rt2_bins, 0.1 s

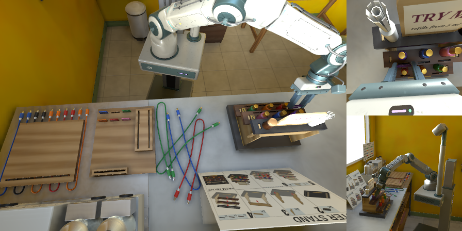R 348 631 181, 33 10 -94, 28 -96 0, 39. Base. Camera 740 193 740, -39 -8 -92, -21 98 1

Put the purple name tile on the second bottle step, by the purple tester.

0 127 129 124 128 128 128 188 128 128 128
